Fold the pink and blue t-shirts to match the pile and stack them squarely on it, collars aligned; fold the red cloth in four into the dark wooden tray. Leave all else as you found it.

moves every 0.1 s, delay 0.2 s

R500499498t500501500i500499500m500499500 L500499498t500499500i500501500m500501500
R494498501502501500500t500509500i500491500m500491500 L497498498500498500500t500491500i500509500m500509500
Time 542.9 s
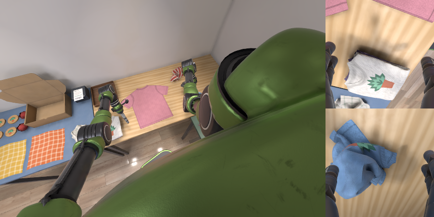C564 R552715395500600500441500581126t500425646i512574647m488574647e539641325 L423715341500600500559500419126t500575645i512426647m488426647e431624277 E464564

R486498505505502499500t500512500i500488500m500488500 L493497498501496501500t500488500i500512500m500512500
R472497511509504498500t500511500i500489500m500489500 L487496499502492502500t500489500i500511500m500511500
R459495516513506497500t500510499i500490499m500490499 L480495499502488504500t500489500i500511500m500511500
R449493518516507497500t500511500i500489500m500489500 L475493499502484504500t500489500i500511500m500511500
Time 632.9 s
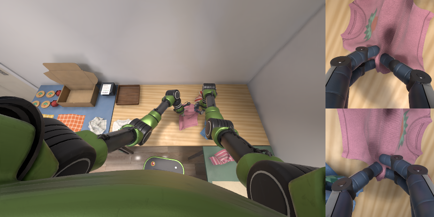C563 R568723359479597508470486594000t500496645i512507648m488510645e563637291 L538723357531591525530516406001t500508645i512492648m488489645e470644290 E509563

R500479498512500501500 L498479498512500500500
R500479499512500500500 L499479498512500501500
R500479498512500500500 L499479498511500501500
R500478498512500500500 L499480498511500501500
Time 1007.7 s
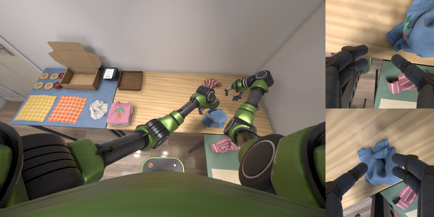C563 R621687370500600500585500448036t500473645i512526646m488526647e586637290 L573694342500600500600500501035t500527645i512474646m488474646e490632285 E500563

R499525499e501523501 L498525499e501523501
R499532499e501527501 L499532499e502526502
R499533499e501528501 L499533499e502527502
R499531499e501528501 L499531499e502527502
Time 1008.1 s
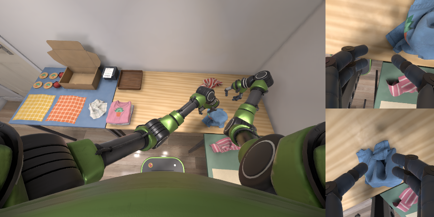C563 R621688370500600500585500448036t500473645i512526646m488526647e586637291 L573694342500600500600500501035t500527645i512474646m488474646e490632285 E500563

R499529499e501528501 L499528499e501527501
R499526499e501528501 L499527499e501527501
R499527499e501528501 L499528499e501527501
R499525499e501528501 L499526499e501528501
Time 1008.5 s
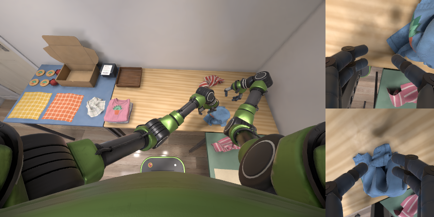C563 R621689370500600500585500448036t500473645i512526646m488526647e586637290 L573695342500600500600500501035t500527645i512474646m488474646e490632285 E500563

R499521499e501527501 L499521499e501527501
hold
hold
hold
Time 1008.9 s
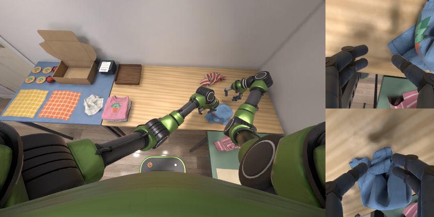C563 R621689370500600500585500448036t500473645i512526646m488526647e586637290 L573695342500600500600500501035t500527645i512474646m488474646e490632285 E500563

hold
R501503497500498500500 L501502498
R503507495500494500500 L504504498
R506512492500490500500 L508508497
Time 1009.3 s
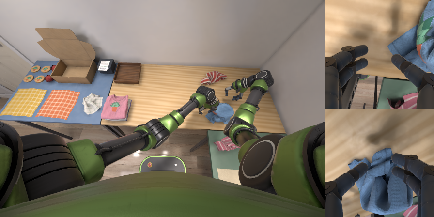C563 R621687370500600500585500448036t500473645i512526646m488526647e586637290 L573693342500600500600500501035t500527645i512474646m488474646e490632285 E500563

R508516490501486500500 L511511497
R508519489501484500500 L511514496
R506521489500483499500 L510515497
R504522491500484499500 L507515497
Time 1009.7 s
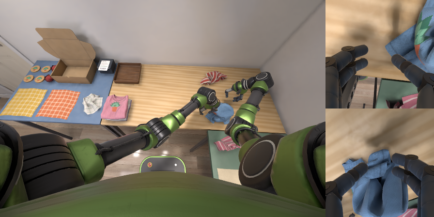C563 R623691368500600500590500456036t500473645i512526646m488526647e587636291 L575696342500600500600500501035t500527645i512474646m488474646e492630286 E500563

R501523493500486499500 L504516498
R500523494500489500500 L502516498
R499523495500491500500 L501516498
R499520496500493500500 L500515498
